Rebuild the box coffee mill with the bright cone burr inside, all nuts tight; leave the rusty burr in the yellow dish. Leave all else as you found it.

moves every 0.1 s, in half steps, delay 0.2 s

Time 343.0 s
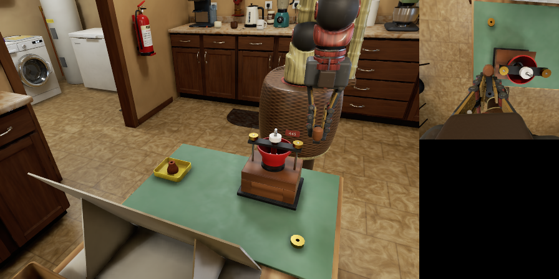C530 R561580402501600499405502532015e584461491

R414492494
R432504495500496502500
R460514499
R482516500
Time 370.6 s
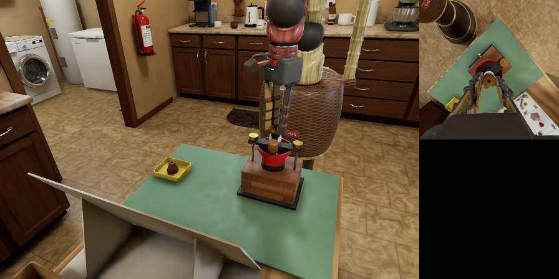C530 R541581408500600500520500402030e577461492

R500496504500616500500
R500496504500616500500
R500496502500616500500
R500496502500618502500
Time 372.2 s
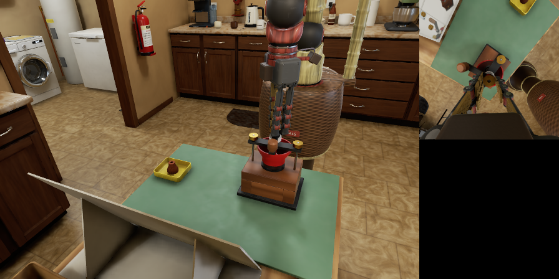C530 R541581408501600500500500600030e577462492

R498498504500616502500
R498498504500618502500
R498498504500618500500
R498498504500614500500
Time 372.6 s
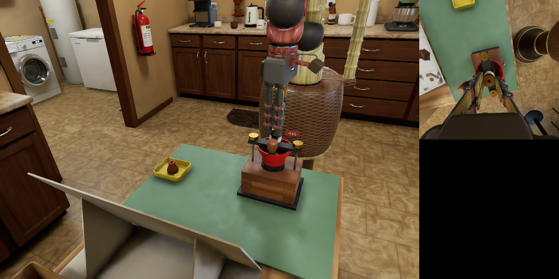C530 R541581408500600500574499567030e577462492

R498498504500602502500
R498498504500584502510
R498498504500560500500
R498498504500538500500
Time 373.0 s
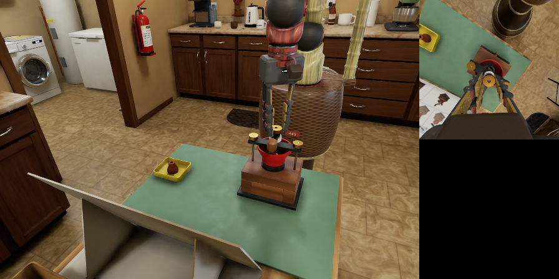C530 R541581408501600500600499501030e577462492

R498498504500518502500
hold
R500496502500500500500
hold
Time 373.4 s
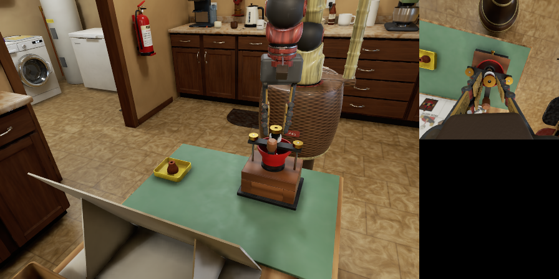C530 R541582408500600500599500483040e577462492

R500496502
hold
hold
R500496504500454500500
R500496504500408500500
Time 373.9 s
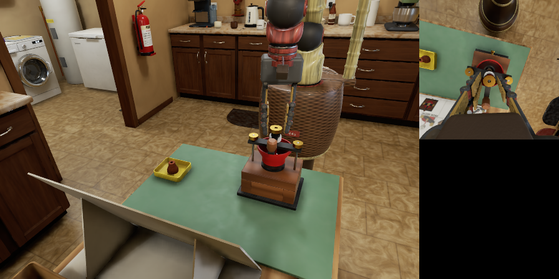C530 R541581408500600500599500483040e577462492

R500496502500384500500
R498498502500384498500
R498498502500384498500
R498498504500384500500
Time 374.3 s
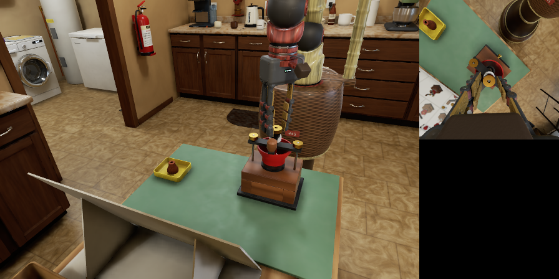C530 R541581408500600500585500553040e577462492

R500496504500382500500
R500496504500382500500
R500496502500384498500
R498496502500384498500
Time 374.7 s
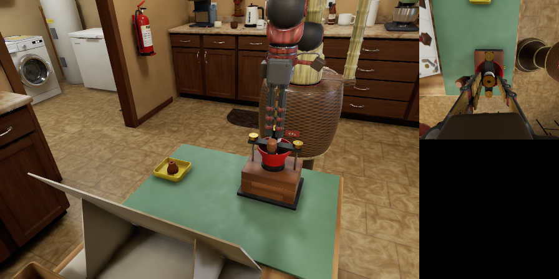C530 R541581408500600501517500598040e577462492

R498498502500384500500
R498498502500384500500
R500496504500384500500
R500496504500384498500
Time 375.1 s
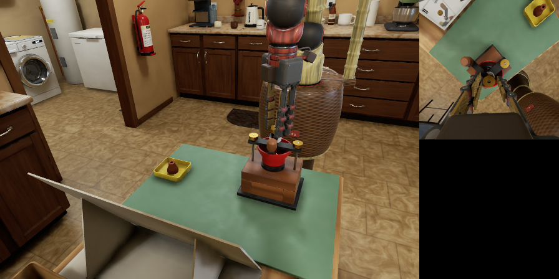C530 R541582408500600501439500579040e577462492

R500496504500382500500
R498498502500382500500
R500496502500384500500
R500496502500384498500
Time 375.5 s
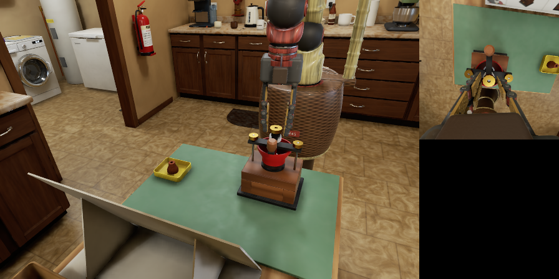C530 R541581408500600500400500507040e577462492

R500496502500384498500
R498498504500384500500
R498498504500384500500
R500496502500382500500
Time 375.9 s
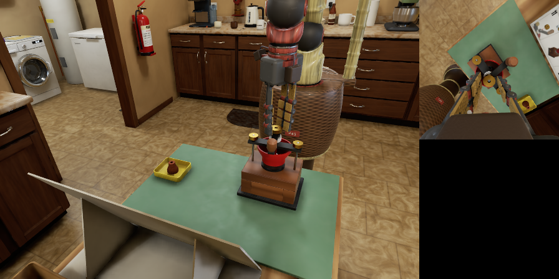C530 R541581408500600501427501432040e577462492

R500496502500382500500
R500496502500384500500
R498498504500384498500
R498496504500386498500
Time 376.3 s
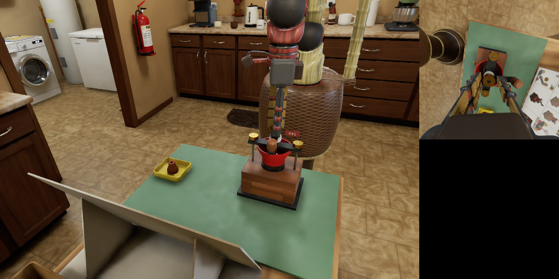C530 R541581408500600501502501400040e577462492

R498496502500398498500
R500496502498416500486
R500498502498440500500
R502496504500462500500
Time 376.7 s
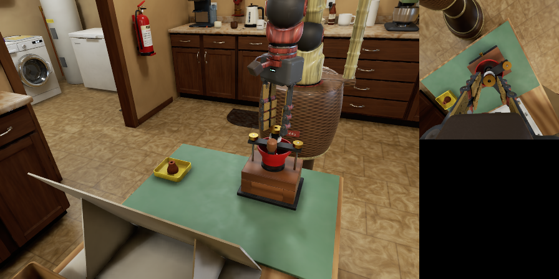C530 R541581408500600500568500427040e577462492

R500496504500482500500
hold
hold
hold
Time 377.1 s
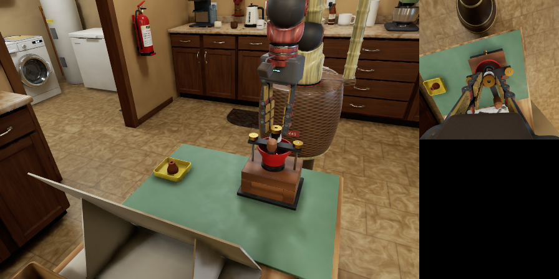C530 R541581408500600500580500440031e577461492

hold
R500498502500500500494
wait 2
R498498502500546500500
R498498502500594500500
R498498502500616500500
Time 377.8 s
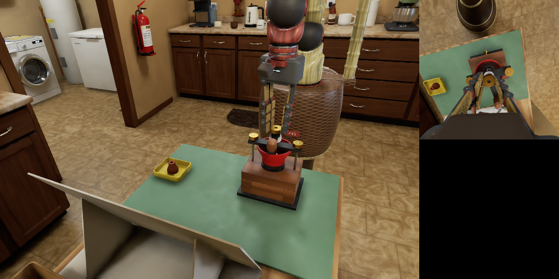C530 R541581408500600500573500431030e577462492

R500498502500616500500
R500498502500616500500
R500498502500616502500
R500498504500616502500
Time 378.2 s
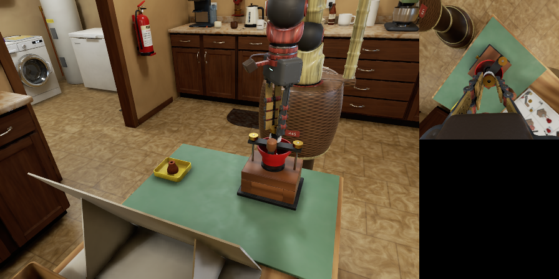C530 R541581408500600500509500400030e577462492

R500498504500618500500
R498498504498618500500
R500498504498616500500
R500498504500616500500
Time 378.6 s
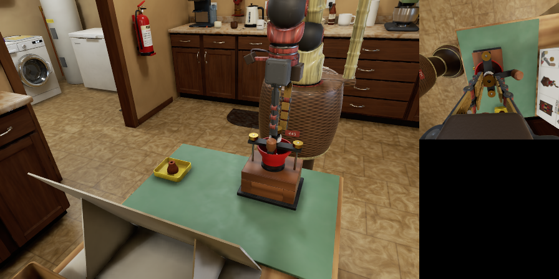C530 R541581408500600500432500427030e577462492

R500498504500618500500
R500498504500618502500
R500498504500616502500
R500498504500616502500
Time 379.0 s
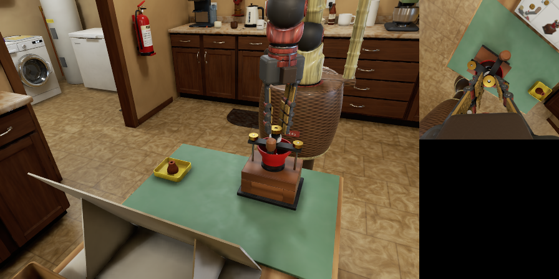C530 R541581408500600500400500501030e577462492

R500498504500618500500
R500498504500618500500
R500498502500616502500
R500498502500616502500
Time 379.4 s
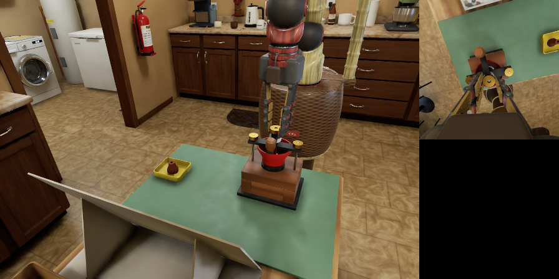C530 R541582408500600500434500575030e577462492

R500498502500616500500
R500498502500618500500
R500498502500618500500
R500498502500616500500
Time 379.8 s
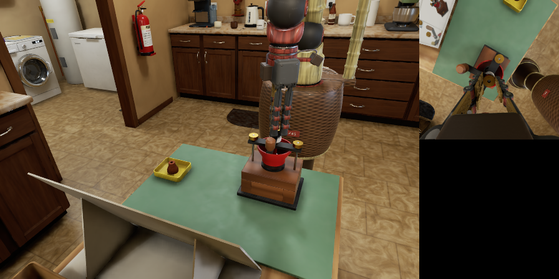C530 R541582408500600500521499598030e577462492

R500498502500616500500
R500498502500618500500
R500498502500614500500
R500498502500602502500
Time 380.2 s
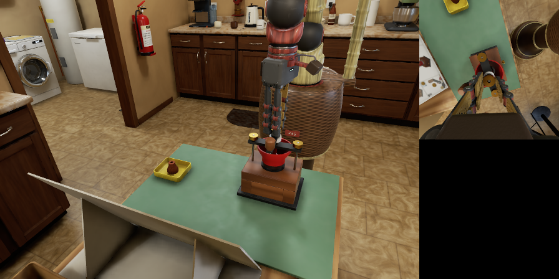C530 R541582408501600500581499559030e577462492

R500498502500584502510
R500498502500560500500
R500498502500538500500
R500498502500518500500
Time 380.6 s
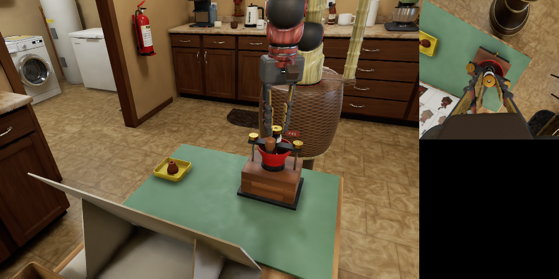C530 R541582408500600501600500495030e577462492

hold
hold
hold
hold
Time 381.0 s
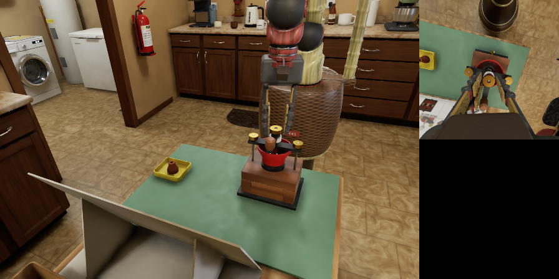C530 R541582407501600501599500483040e577462492

hold
R498496504500454500500
R498496504500408500500
R500496502498386500500
R500498502498384498500
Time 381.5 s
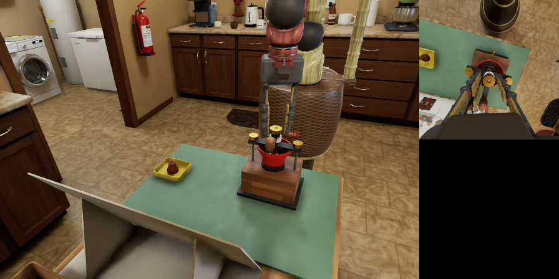C530 R541582408500600501599500514040e577462492

R500498504500384498500
R498498504500384500500
R498496502500384500500
R500496502500382500500
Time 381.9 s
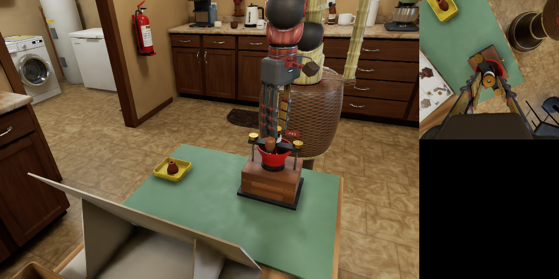C530 R541582408501600500565499576040e577462492

R500496502500382500500
R500498504500384500500
R498496504500384498500
R498496504500384498500
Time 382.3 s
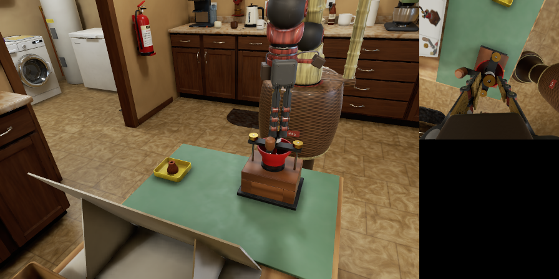C530 R541582408500600500486500599040e577462492

R498496502500384500500
R500498502500384500500
R500498502500382500500
R500498502500382500500
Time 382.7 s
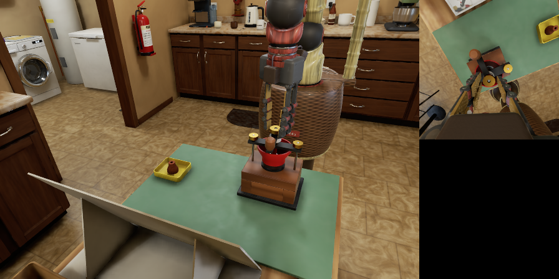C530 R541582408500600500412500548040e577462492

R500496504500384500500
R498496504500384498500
R498496502500384498500
R498498502500384500500
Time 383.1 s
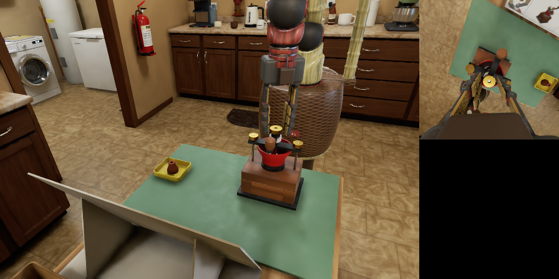C530 R541582408500600500403500477040e577462492

R500496502500384500500
R500496504500384500500
R500496502500384500500
R500498504500382498500
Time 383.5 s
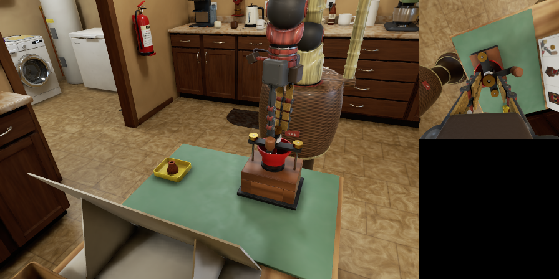C530 R541582408500600501461501408040e577462492

R500498502500382498500
R498496502498386498500
R498496502498400500500
R498496504500416500481
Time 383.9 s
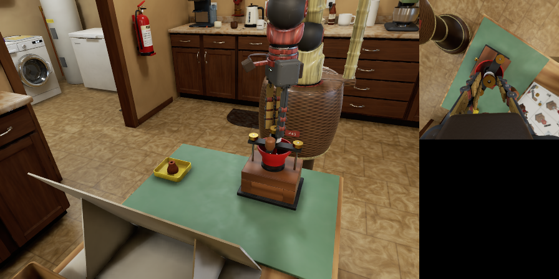C530 R541582408500600501533501405040e577462492

R500498504500440500500
R500496502500462500500
R500496502500482500500
hold
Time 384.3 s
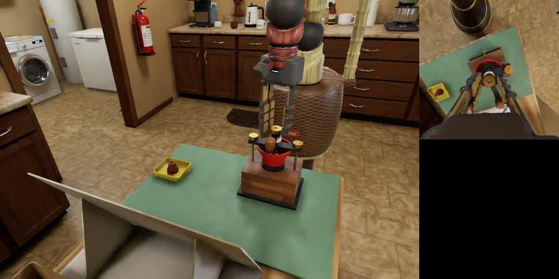C530 R541582408500600500576500436040e577462492

R498498504
hold
hold
hold
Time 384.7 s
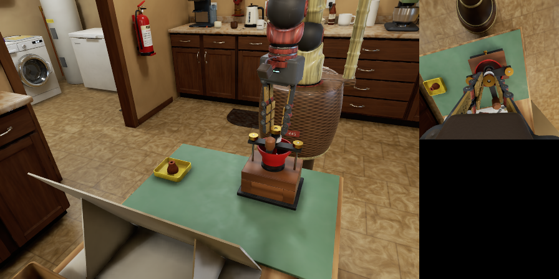C530 R541582408500600500580500439030e577462492

hold
R500498504500544500500
R500498504500590500500
R500498504500612500500
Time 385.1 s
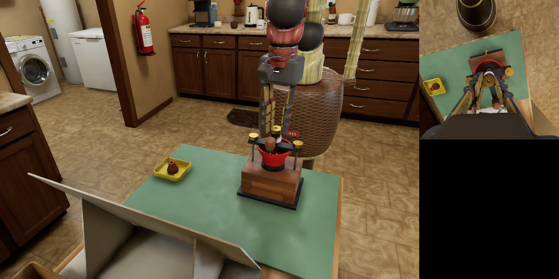C530 R541582408500600500578500438030e577462492

R500498504500612500500
R500498504500612500500
R500498504500614502500
R500498504500614502500
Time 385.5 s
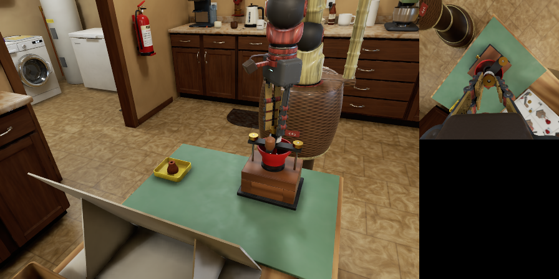C530 R541582408501600500502500400030e577462492

R500498502500614502500
R500498502500612500500
R500498502500612500500
R500498502500614500500
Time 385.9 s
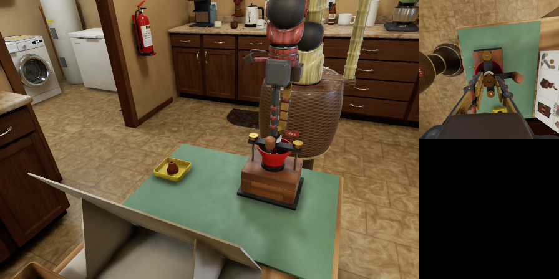C530 R541582408500600501436500423030e577462492

R500498502500614502500
R500498502500614502500
R500498502498612502500
R500498502498612502500
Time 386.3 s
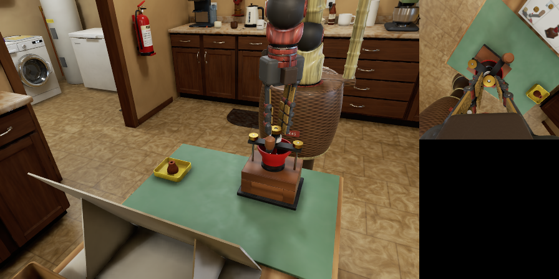C530 R541582408501600501400500503030e577462491

R500498502500614502500
R500498502500614502500
R498498502500612502500
R498498502500612502500
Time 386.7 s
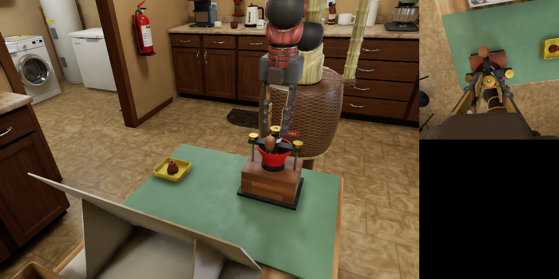C530 R541582408501600501426500568030e577462492

R498498502500614502500
R498498502502614502500
R498498502502614500500
R498498502500612500500
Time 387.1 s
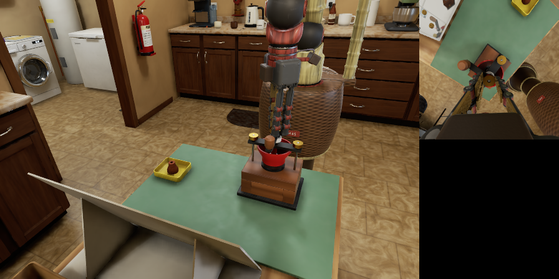C530 R541582408501600500498500600030e577462492

R498498502500610500500
R498498502500600500500
R498498502500586502500
R498498504500562502500
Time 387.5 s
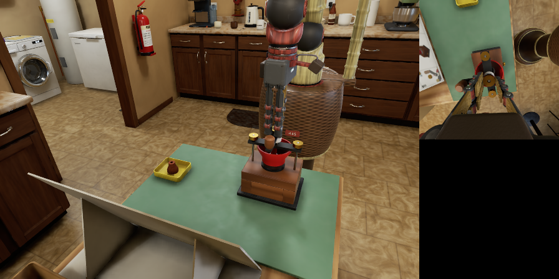C530 R541582408501600500569499572030e577462492

R498498502500540500500
R498498502500522500500
R498498502
hold
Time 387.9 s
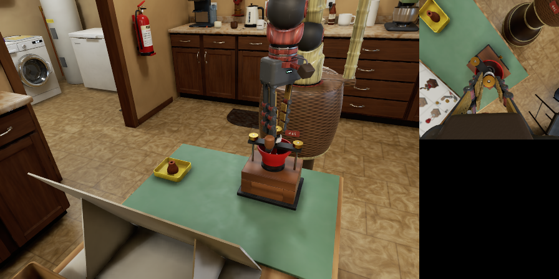C530 R541582408501600501591499542030e577462491

hold
R498498502500502500513
hold
hold
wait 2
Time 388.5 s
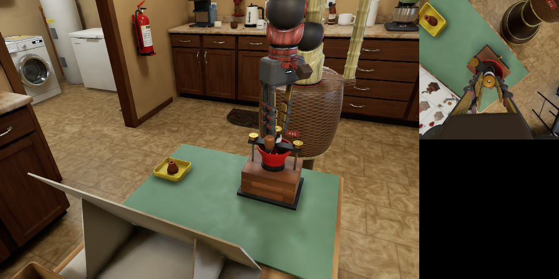C530 R541582408500600501592499540030e577462491

hold
hold
hold
R500486504
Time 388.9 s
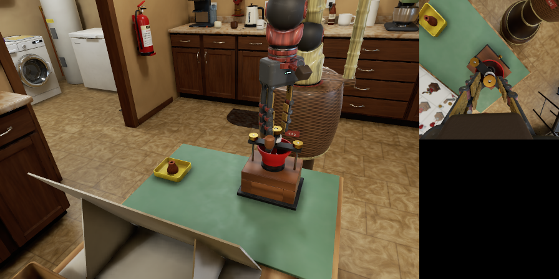C530 R541582407500600501592499539043e577462491

R500468502498500500500
R500454504498498500540
R500454506498494498540
R502452512500486498540
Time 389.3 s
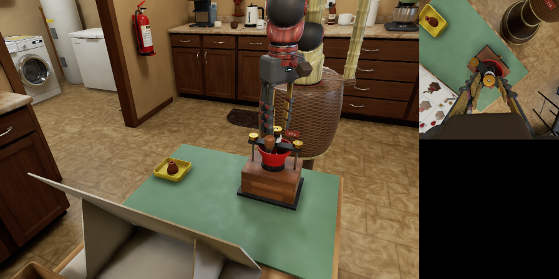C530 R541577408500600500592500540043e578460494

R506442518500476500540
R511430526500468500540
R515422536500464500540
R519426546500460500540
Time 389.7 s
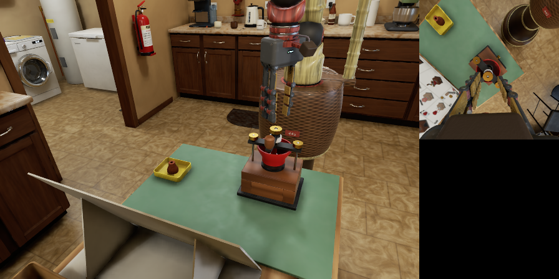C530 R542568410501600500586500551049e580456500

R523438556502460500540
R527456563502460500500
R529478569502462500500
R529498567502464498500
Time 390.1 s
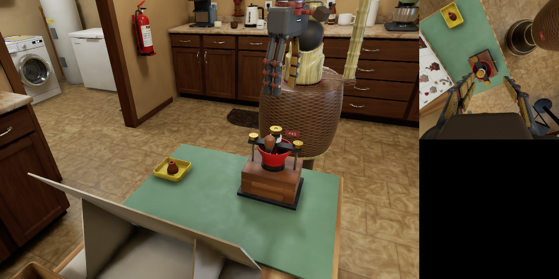C530 R546554420500600500569500572082e586450512

R525510559502470498500
R519512544500478498500
R511508528500486500500
R506502516500492500500
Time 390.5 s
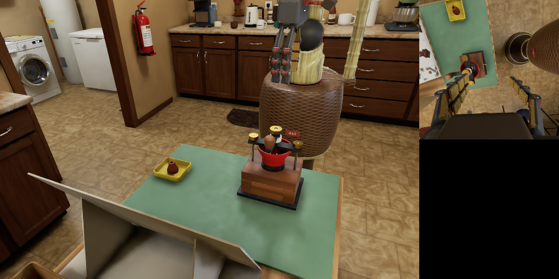C530 R552555432501600500549500587100e590447522

R502500508
hold
hold
hold
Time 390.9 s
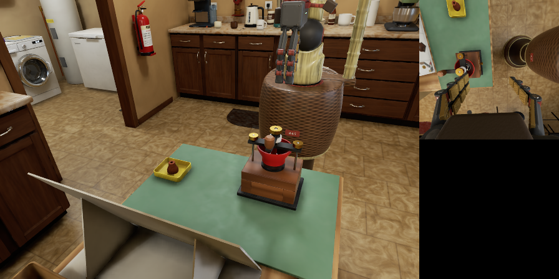C530 R554556435501600500545500589100e591447524

hold
hold
hold
hold
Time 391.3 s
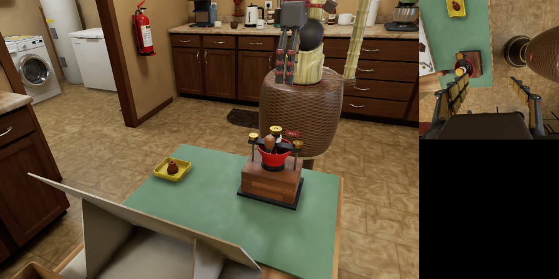C530 R554556435501600500545500589100e591447524

hold
hold
hold
hold
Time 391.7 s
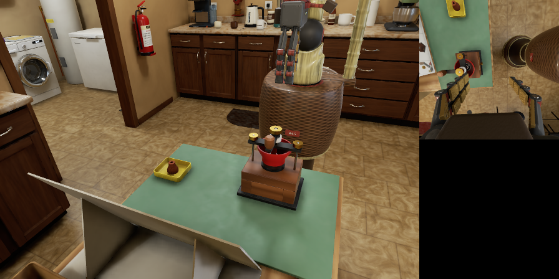C530 R554556435501600500545500589100e591447524

done
